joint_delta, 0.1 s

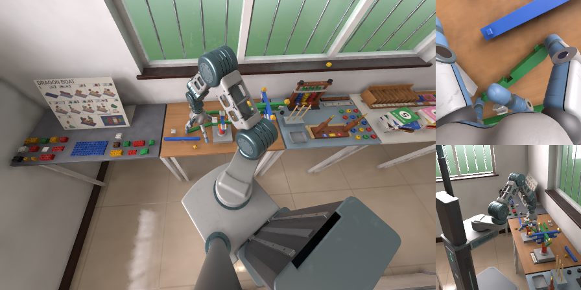R joints 64 -69 44 107 0 29 19, 509 -117 758, 0 0 -100, 97 -24 0, 84, tips 0 -126 136, 92 0 156, 0 -23 98, -95 0 155. Torso joints 576. Base. Head -36 61. Camera -7 124 1530, 39 -29 -88, -59 -80 0

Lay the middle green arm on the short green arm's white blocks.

R499500468507501525501501t500501500i496500502m500500500r504500501 B500500500
